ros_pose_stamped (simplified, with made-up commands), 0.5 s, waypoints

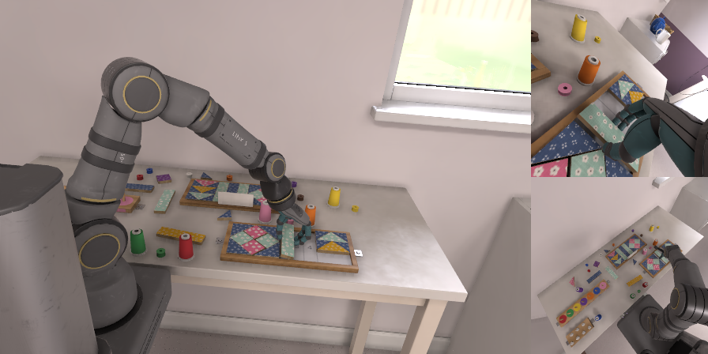R 300 -357 30, 9 20 -98, 2 -98 -20, 29, tips 13 18 104, 20 59 106, 5 59 105. Base. Camera -431 -306 567, 89 2 -46, 6 -100 7
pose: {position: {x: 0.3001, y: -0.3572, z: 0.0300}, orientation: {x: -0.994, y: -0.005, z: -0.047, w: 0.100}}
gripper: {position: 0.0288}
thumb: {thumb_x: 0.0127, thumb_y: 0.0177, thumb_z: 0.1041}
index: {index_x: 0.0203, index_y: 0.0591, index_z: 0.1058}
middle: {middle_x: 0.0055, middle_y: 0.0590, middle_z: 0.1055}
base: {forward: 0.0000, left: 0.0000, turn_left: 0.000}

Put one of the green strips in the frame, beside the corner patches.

pose: {position: {x: 0.2994, y: -0.3574, z: 0.0252}, orientation: {x: -0.995, y: -0.003, z: -0.019, w: 0.098}}
gripper: {position: 0.0260}
thumb: {thumb_x: 0.0127, thumb_y: 0.0187, thumb_z: 0.1041}
index: {index_x: 0.0200, index_y: 0.0585, index_z: 0.1054}
middle: {middle_x: 0.0054, middle_y: 0.0575, middle_z: 0.1055}
base: {forward: 0.0000, left: -0.0001, turn_left: 0.000}
